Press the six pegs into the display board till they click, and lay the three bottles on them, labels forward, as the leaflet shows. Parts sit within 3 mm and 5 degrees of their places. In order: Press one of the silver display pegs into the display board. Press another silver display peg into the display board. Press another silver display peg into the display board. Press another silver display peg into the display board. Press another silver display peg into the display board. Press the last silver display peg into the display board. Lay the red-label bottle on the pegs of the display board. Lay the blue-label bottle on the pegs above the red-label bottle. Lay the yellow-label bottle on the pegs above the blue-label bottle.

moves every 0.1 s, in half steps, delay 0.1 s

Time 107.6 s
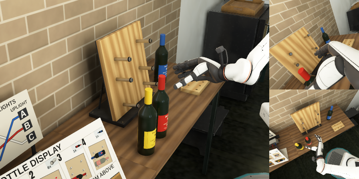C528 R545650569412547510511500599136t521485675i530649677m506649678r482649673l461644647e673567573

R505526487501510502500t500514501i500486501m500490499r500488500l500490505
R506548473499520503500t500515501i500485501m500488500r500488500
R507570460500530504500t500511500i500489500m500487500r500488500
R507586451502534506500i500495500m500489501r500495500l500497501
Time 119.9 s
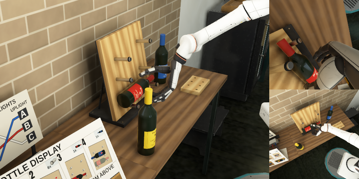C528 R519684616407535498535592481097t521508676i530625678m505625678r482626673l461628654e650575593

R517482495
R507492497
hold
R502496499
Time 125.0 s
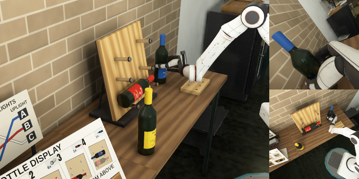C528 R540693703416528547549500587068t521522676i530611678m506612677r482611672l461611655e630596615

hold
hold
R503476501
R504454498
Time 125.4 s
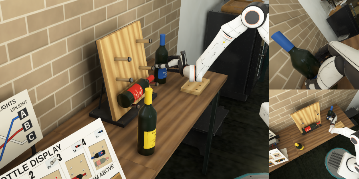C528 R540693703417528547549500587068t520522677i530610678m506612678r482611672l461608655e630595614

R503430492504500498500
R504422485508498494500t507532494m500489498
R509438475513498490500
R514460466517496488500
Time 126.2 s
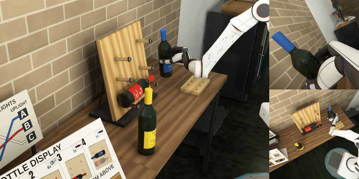C528 R546679689421534550541469586068t520522677i530610678m505611678r482611672l461608655e637586605

R517494438529492477500
R517494434529492477500
R514490431528492479500
R511486430528492479500
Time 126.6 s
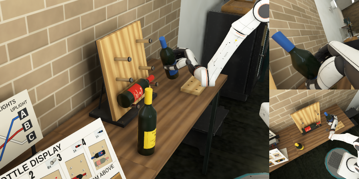C528 R549679676424537553530447580068t520521677i530609678m505611678r482610672l461608655e636585601

R507480430530492478500t506533494m501491498r500496500
R504474429530492478500
R500464424531492480500
R496456424532494482500
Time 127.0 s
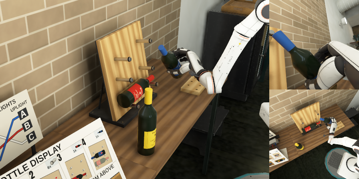C528 R550673659428537559514425565068t523520677i530609678m505610678r482609673l461608655e636583594

R488448420533494481500
R480444417533492481500t502534494r500496500
R473446416532492482500
R467454414532492482500
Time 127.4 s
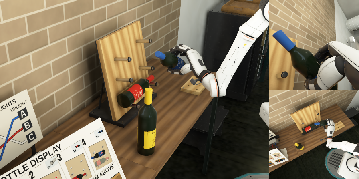C528 R546664644431533564502412548068t523520677i530608678m505609678r482608673l461608655e639581586

R460464413532492482500
R455470410532492482500
R456476417530492483500t501534493i500487498m500494498r500497499
R456480428528492484500
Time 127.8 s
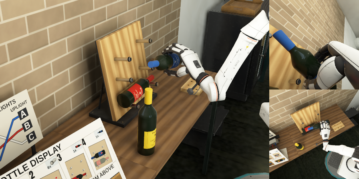C528 R536657624432527568485404523068t524519677i530608678m505609678r482607673l461608655e637581579

R454486448522494486500t499534494m500494499
R453490466518496490500
R461494484511496495500
R471498499
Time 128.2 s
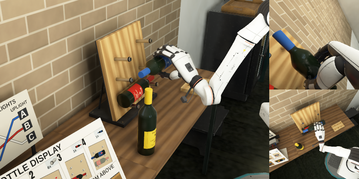C528 R526657618433524570479403512068t524519677i530608678m505608678r482606672l461608655e633584577

R485496506t498535493r500498500
R495496504
R500494500500498500500
Rt498534494m501495499
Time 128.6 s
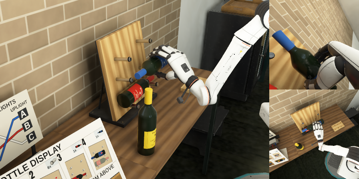C528 R524657619432524570479403512068t523519677i530608678m505608678r482607673l461608655e632585578

hold
hold
R485496511503500497500
R465498524504502494500
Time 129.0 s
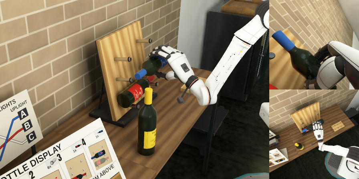C528 R523657619432524570478403512068t523519677i530607678m506608678r482607673l461608655e632586578

R452502531505504496500
R452504531505504496500t497534494i500489499
R452504529
R455504528
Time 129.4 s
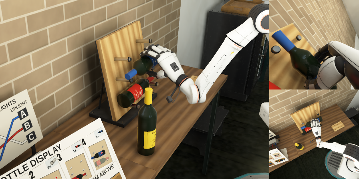C528 R510659627435524572475404510068t522519677i530608678m506609678r482607673l461608655e625591581

R464504522
R474502515
R485498511t498532494i500489498
R492498506
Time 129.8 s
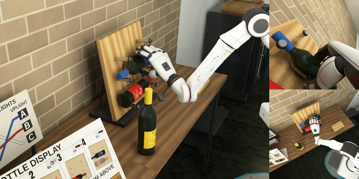C528 R505661630435524572475404510068t522519677i530607678m506609678r482607673l461608655e621595583

R496494502
R498494501
hold
hold
R503500501
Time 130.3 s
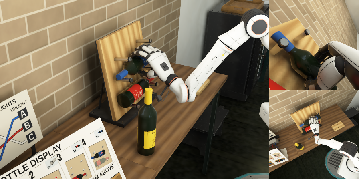C528 R504661631435524572475404510068t521518677i530607678m506608678r482607673l461608655e621596583

R503504501500502500500
R504508500
R504508498t499534494
hold
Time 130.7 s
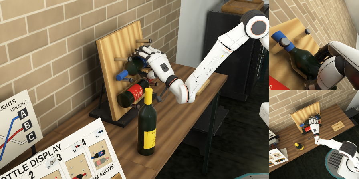C528 R504663631435524572476404510068t522519677i530607678m506608678r482607673l461608655e620597583

Rt498536493i500488498
R502498499499500498500
hold
Rt498534493
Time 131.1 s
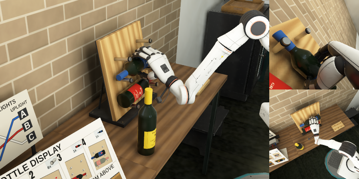C528 R504663631435525572476404511068t521519677i530608678m506609678r482608673l461608655e620597583

R503498501502500499500
R503500501
R502502499
hold
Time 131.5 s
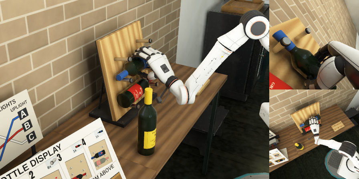C528 R504664631435524572476404511068t522520676i530609678m506610678r482608673l461608655e620597583

hold
R503502501t499525497i500489499m500494499r500497500
Rt499508500i500496500m500498500r500499500
R501500502t500499500i500501500m500501500r500501500l500501500
Rt500498500l500502500
Rt500498500i500502500m500502500r500502500l500503500
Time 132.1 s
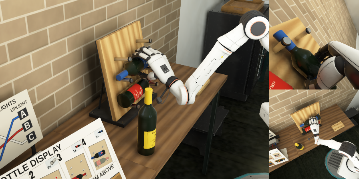C528 R504664631436524572476404511071t522518677i530611678m506611678r482610673l461609655e619597583

Rt500498500i500502500m500502500r500503500l500503500
Rt500495500i500506500m500506500r500507500l500507500
R506496498t500492500i500511500m500510500r500512500l500515500
R520490481t500491500i500512500m500512500r500513500l501513500
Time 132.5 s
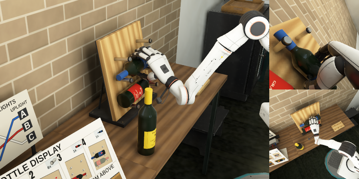C528 R505664630436525572475404511086t522512677i530619678m506620678r482620673l461622656e620597583

R537486460l501507500
R552484443m500504499r501504499l500502500
R558484436l499503499
R550492448
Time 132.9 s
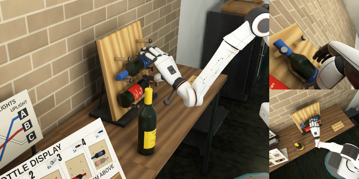C528 R516661618435524572475404510096t522507677i530625678m506625678r482626672l461626655e625591577

R535500465
R519502483
R509502492
hold
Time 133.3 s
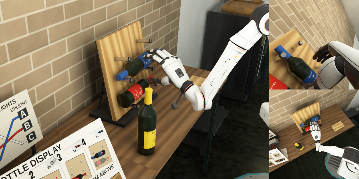C528 R519661614435524572475404511097t522507677i530625678m506626678r483626672l461625655e627590574

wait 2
R503498501
R506496498t500498500i500503500m500503500r500503500l499506498
R518490486498500501500t500497500i500504500m500504500r500504500l499507498
R527484476496496500500t500497500
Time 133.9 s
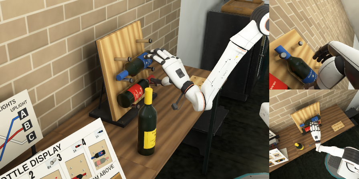C528 R522660612435525572475404511102t521505677i530628678m506629678r483629672l461631654e628589574

R522480480490490498500l500503499
R510478493486484497500
R496476502481476495500
R490476502475468493500
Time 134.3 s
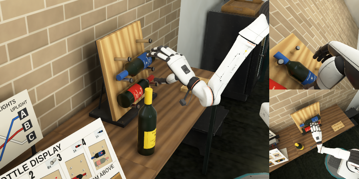C528 R522657609428533561472406517104t521504677i530629678m506629678r483630672l461632653e638581576

R488478497474462490500
R489480485477460488500
R492482475479460487500
R495482467479460487500
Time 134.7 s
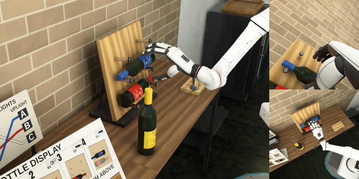C528 R518654603418550528456414523104t521504677i530629678m506629678r483630672l461632653e652573582

R497480462478462485500
R499478457478464485500
R500476454478466485500
R500476454478468483500
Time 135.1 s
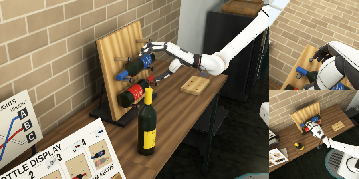C528 R517651594420560501442422523104t522504677i530629678m506629678r483630672l461632653e664569584

R500472454475472482500
R498468455472478480500
R497460453468486477500
R495454448465494474500
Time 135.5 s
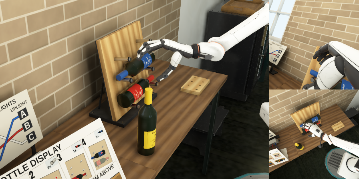C528 R517645582432569475427438527104t521504677i530629678m506629678r483630672l461632653e671567584

R496452434460504472500
R497454423460510472500
R502462412463512475500
R504470409466512476500
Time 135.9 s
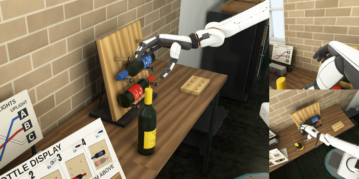C528 R517637564445572457418466547104t522504677i530629678m506629678r483630672l461632653e676567582

R508476401470512476500
R510478391472512475500
R511478384474516474500
R509476383476520475500
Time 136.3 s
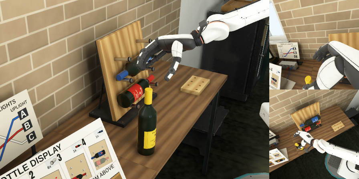C528 R519631537454571446422497562104t521504677i530629678m506629678r483630672l461632653e675567579

R505478389480526478500
R501484402483532481500
R499492418487538486500
R499504431492544492500
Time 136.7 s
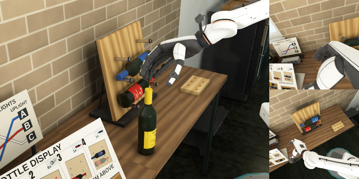C528 R519628517449571452443514581104t522504677i530629678m506629678r483630672l461632653e666569572

R501522441497548497500
R506540452501550502500
R510556463504552505500
R514568472508554509500
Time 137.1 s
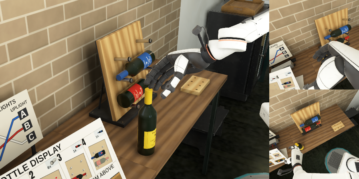C528 R520637508433570477479511597104t522504677i530629678m506629678r483630672l461632653e655576557

R518576481512554512500
R520580491513552516500
R520582502515552520500
R520584511516552522500
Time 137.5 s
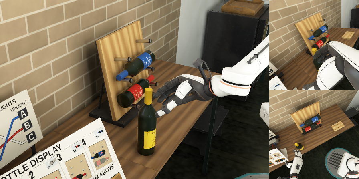C528 R523651508423563509514502599104t522504677i530629678m506629678r483630672l461632653e644591539

R519590518513550520500
R518596527511548521500
R514598533511546521500
R508596538510540518500
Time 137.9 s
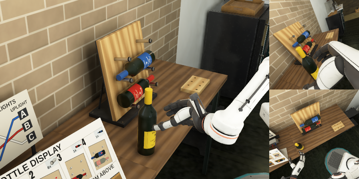C528 R527669514423547543549499587104t522504677i530629678m506629678r483630672l461632653e632613526

R499588544506532513500
R491560539503520507500
R488534529
R492514517500502500500
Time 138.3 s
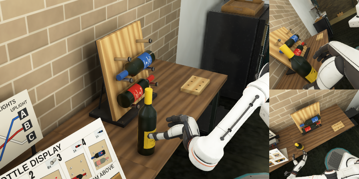C528 R526683521429540557563500578104t521504677i530629678m506629678r483630672l461632653e625629524

R496504511
hold
hold
hold
hold
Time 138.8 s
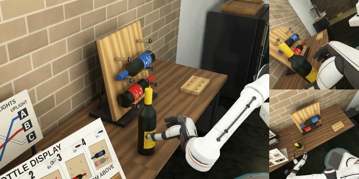C528 R526683522429541557563500578104t522504677i530629678m506629678r483630672l461632653e625629524

hold
R502500506
hold
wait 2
R493504520
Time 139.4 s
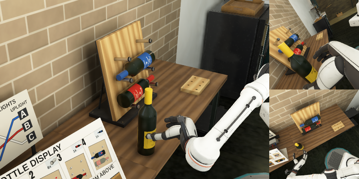C528 R526684523429541557563500578104t522504677i530629678m506629678r483630672l461632653e624629525

R486512539
R480518550
R477520549t500503500i500497500m500497500r500497500l500498501
R474520546t500509500i500491500m500491500r500491500l500492502
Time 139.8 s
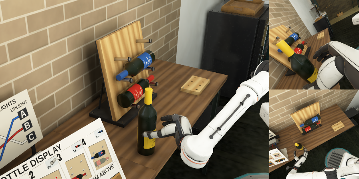C528 R521688532429540557563500578103t522504677i530628678m506629678r483629672l461632653e622628528

R471520543t500512500i500488500m500488500r500487500l500489502
R471518534t500512500i500488500m500488500r500487500l500489501
R476514525t500510500i500488500m500488500r500488500l500489500
R488506514t500510500i500488500m500488500r500488500l500489500
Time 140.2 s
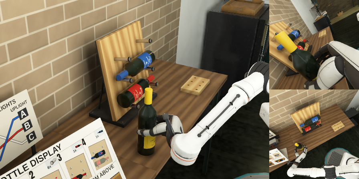C528 R514692539429541557563500578075t522518677i530614678m506614678r483614672l461617655e618632531

Rt500509500i500495500m500490500r500495500l500491500
Rt500503500i500499500m500499500r499500500l500497500
R501498502t501516498i500494499m500498499r500499500
Rt502528495i499487498m500495498r500497500
Rt502530494i499485497m500492498
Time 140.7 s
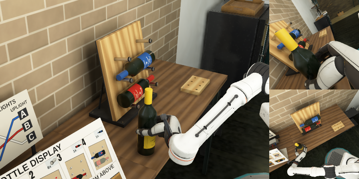C528 R514693539429541557563500578068t522522676i530609678m505612678r482610673l461610655e618632531

R502498504t502532494i499482497m500488498r500496499l500499500
Rl500496500
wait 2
R502476504
R502454504
R501424506497500503500
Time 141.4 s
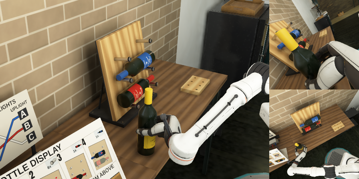C528 R514691540429541557563499578068t519521676i529609678m505612678r482610672l461606655e618629532

R503406512490502502500
R503412527482504503500
R505428541476506504500
R505438552471506504500
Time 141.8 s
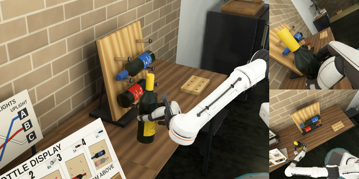C528 R514675544429545554564508576068t519521676i529609678m505612678r482610672l461606655e622614538

R507438558467506503500t506532494
R508442560463506505500
R511444561463506505500
R511446561463506505500
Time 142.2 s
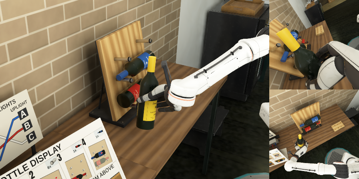C528 R514664556429555545566530569068t520522676i529609678m505612678r482610672l461606655e628596551

R511446561463504505500
R513448560464504507500
R513450560464504507500
R513452560465504509500
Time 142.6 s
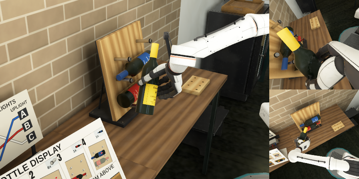C528 R516655568427561531566551555068t520522676i529610678m505612678r482610672l461606655e638583564

R513450560465506511500
R514452557465506511500
R515454555466506512500
R515456555467508514500
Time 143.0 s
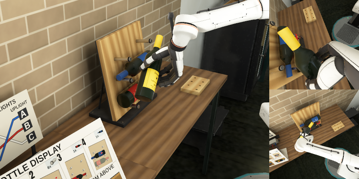C528 R518646580423561518563569536067t521523677i529610678m505612678r482610672l461606655e648575574

R513456555468508516500
R511458556468508518500
R511458556470510517500t503529494i500480497m501486497
R511458556470510517500
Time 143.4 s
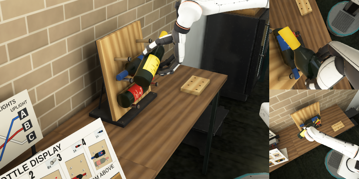C528 R519638591416554509555582513067t522523677i529611678m505613678r482610672l461606655e658571581

R508460555470510517500
R505464552472510516500
R502468549474508515500t500529495i500479497
R492474547480506515500
